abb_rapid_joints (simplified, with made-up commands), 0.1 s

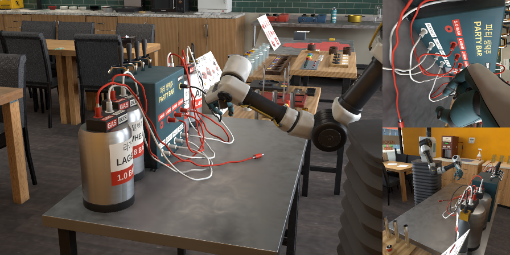R joints 24 13 96 -32 -95 -2, 465 -449 207, -33 -56 -76, 90 -43 -7, 11, tips 15 28 124, 15 65 125, 6 44 74, -10 41 66, -22 39 59. Torso joints 360. Base. Camera 440 1071 630, 8 -95 -30, -100 -9 0
MoveAbsJ [24.4,13.5,95.8,-32.0,-94.6,-2.4], v10, fine, tool0;
g_MoveTo 11.1;
Set_thumb [15.2,28.4,124.1];
Set_index [15.2,65.4,125.0];
Set_middle [6.4,43.5,74.4];
Set_ring [-10.2,40.5,65.9];
Set_little [-21.6,38.6,59.4];
Set_torso [359.9];
Set_base [0.0,0.0,0.0];

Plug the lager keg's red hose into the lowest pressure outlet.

MoveAbsJ [19.6,18.4,91.6,-33.0,-93.5,6.6], v400, fine, tool0;
Set_thumb [15.1,28.5,124.1];
Set_index [14.5,64.9,124.8];
Set_middle [6.4,43.4,73.9];
Set_ring [-10.2,40.6,65.6];
Set_little [-20.9,38.8,59.3];
Set_base [0.0,-0.3,0.0];
